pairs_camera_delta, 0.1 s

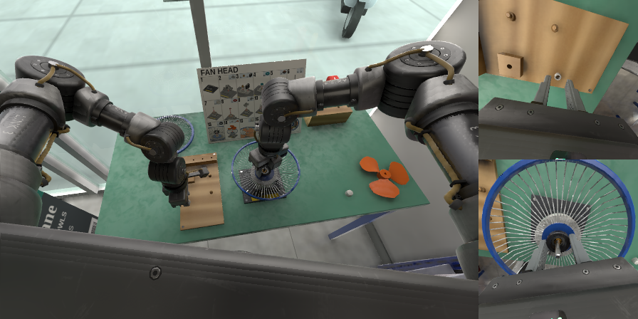R 87 34 663, 0 53 85, 86 -44 27, 43. L -184 136 680, 0 53 85, 15 84 -53, 29. Camera 696, 0 -53 -85

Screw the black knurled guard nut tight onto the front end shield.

R: position x=+0 y=+0 z=+0 rotation rx=+0.0 ry=+0.6 rz=+1.0 grip=-10 | L: position x=+0 y=+0 z=+0
